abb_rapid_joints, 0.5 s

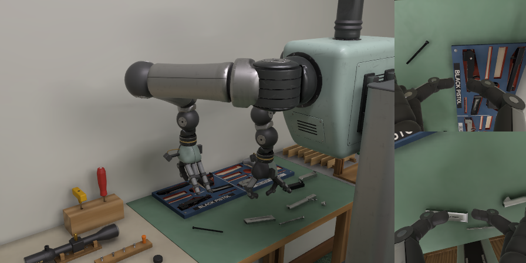R joints 89 8 -126 115 -59 -18 -63, 349 -43 67, 5 -3 -100, -23 -97 1, 34, tips 0 -27 129, 23 102 129, 0 25 131, -23 103 129. L joints 89 33 -111 100 -69 -4 -31, 507 168 126, 0 0 -100, 99 -11 0, 17, tips 0 18 129, 23 -103 129, 0 -16 131, -23 -97 134. Torso joints 890. Base. Camera -517 913 739, 75 -58 -32, -61 -79 0
T_ROB_R: MoveAbsJ [89.1,7.5,-125.8,115.3,-59.4,-18.1,-62.6], vmax, fine, tool0;
T_ROB_R: g_MoveTo 33.6;
T_ROB_R: Set_thumb [0.0,-26.7,128.8];
T_ROB_R: Set_index [23.0,102.3,129.0];
T_ROB_R: Set_middle [0.0,24.6,130.6];
T_ROB_R: Set_ring [-23.0,102.9,128.8];
T_ROB_L: MoveAbsJ [89.3,33.0,-110.7,99.6,-69.0,-4.3,-30.6], vmax, fine, tool0;
T_ROB_L: g_MoveTo 17.2;
T_ROB_L: Set_thumb [0.0,18.5,128.7];
T_ROB_L: Set_index [23.0,-103.1,128.6];
T_ROB_L: Set_middle [0.0,-16.4,130.5];
T_ROB_L: Set_ring [-23.0,-97.4,133.7];
Set_torso [890.0];
Set_base [0.0,0.0,0.0];

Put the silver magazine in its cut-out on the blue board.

T_ROB_R: MoveAbsJ [91.2,-4.5,-130.1,111.6,-54.3,-15.3,-111.5], vmax, fine, tool0;
T_ROB_R: g_MoveTo 34.1;
T_ROB_R: Set_thumb [0.0,-26.7,129.3];
T_ROB_R: Set_index [23.0,102.4,128.9];
T_ROB_R: Set_middle [0.0,24.8,130.7];
T_ROB_R: Set_ring [-23.0,102.6,128.2];
T_ROB_L: g_MoveTo 16.9;
T_ROB_L: Set_thumb [0.0,18.3,128.8];
T_ROB_L: Set_index [23.0,-103.6,128.9];
T_ROB_L: Set_middle [0.0,-17.0,130.7];
T_ROB_L: Set_ring [-23.0,-102.2,129.0];
